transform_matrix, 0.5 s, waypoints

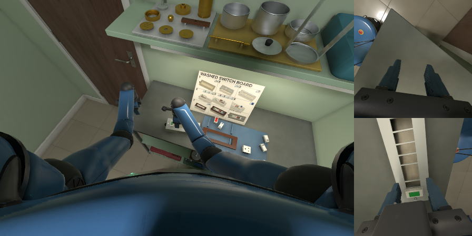R 496 6 932, 1 0 -100, -99 13 -1, 55. L 585 289 942, 0 0 -100, 99 15 0, 50. Base. Camera 95 3 1752, 47 1 -88, 2 -100 0
right matrix: -0.129 -0.992 0.008 0.496 -0.992 0.129 0.001 0.006 -0.002 -0.008 -1.000 0.932; gripper: 0.055
left matrix: -0.146 0.989 -0.001 0.585 0.989 0.146 -0.001 0.289 0.000 -0.001 -1.000 0.942; gripper: 0.050
base: 0.000 0.000 0.000

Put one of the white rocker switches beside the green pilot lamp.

right matrix: -0.009 -1.000 0.005 0.449 -1.000 0.009 -0.003 -0.181 0.003 -0.005 -1.000 0.931
left matrix: -0.146 0.989 0.000 0.585 0.989 0.146 0.001 0.288 0.001 0.000 -1.000 0.942
